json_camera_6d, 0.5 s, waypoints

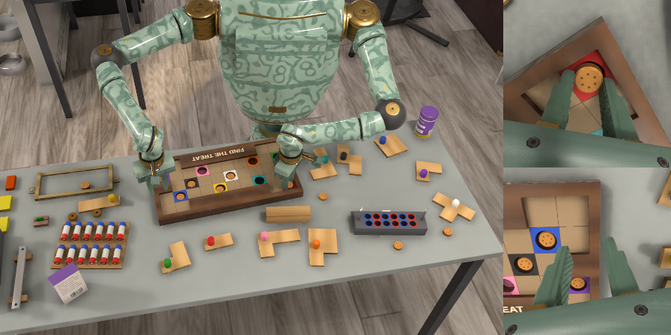R -278 61 1539, -1 66 76, -90 33 -30, 31. L 115 47 1660, -1 64 76, -51 65 -56, 26. Base. Camera 2195, 1 -65 -76
{"right": {"position": [-0.278, 0.061, 1.539], "rotation": [0.441, 0.680, -0.585, -0.897, 0.328, -0.295], "gripper": 0.031}, "left": {"position": [0.115, 0.047, 1.660], "rotation": [0.858, 0.397, -0.325, -0.513, 0.654, -0.556], "gripper": 0.026}, "base": [0.000, 0.000, 0.000]}

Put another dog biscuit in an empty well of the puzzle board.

{"right": {"position": [-0.278, 0.061, 1.539], "rotation": [0.441, 0.680, -0.585, -0.897, 0.328, -0.295], "gripper": 0.031}, "left": {"position": [0.116, 0.047, 1.660], "rotation": [0.858, 0.397, -0.325, -0.513, 0.654, -0.556], "gripper": 0.041}, "base": [0.000, 0.000, 0.000]}
